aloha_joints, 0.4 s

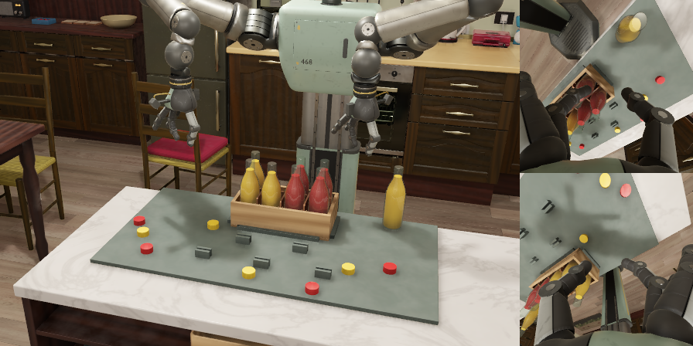R joints 131 55 -132 113 -75 18 -96, 478 -340 269, 0 0 -100, -52 -85 0, 44, tips 0 -32 145, 23 102 129, 0 31 147, -23 101 131. L joints 123 34 -115 128 -70 22 42, 396 149 268, -8 3 -100, 75 66 -4, 45, tips 0 32 145, 23 -102 130, 0 -30 146, -23 -103 129. Torso joints 852. Base. Camera 1870 228 824, -89 -22 -41, -25 97 1
[2.153, 0.589, -2.014, 2.238, -1.225, 0.390, 0.740, 0.35, 0.000, 0.032, 0.145, 0.023, -0.102, 0.130, 0.000, -0.030, 0.146, -0.023, -0.103, 0.129, 2.292, 0.959, -2.302, 1.976, -1.314, 0.316, -1.684, 0.35, 0.000, -0.032, 0.145, 0.023, 0.102, 0.129, 0.000, 0.031, 0.147, -0.023, 0.101, 0.131, 0.852, 0.000, 0.000, 0.000]

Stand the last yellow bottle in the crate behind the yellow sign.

[2.153, 0.827, -2.131, 2.346, -1.273, 0.302, 0.847, 0.35, 0.000, 0.033, 0.145, 0.023, -0.102, 0.129, 0.000, -0.030, 0.146, -0.023, -0.103, 0.129, 2.292, 0.959, -2.302, 1.976, -1.314, 0.316, -1.684, 0.36, 0.000, -0.032, 0.145, 0.023, 0.102, 0.130, 0.000, 0.031, 0.147, -0.023, 0.103, 0.129, 0.853, 0.000, 0.000, 0.000]
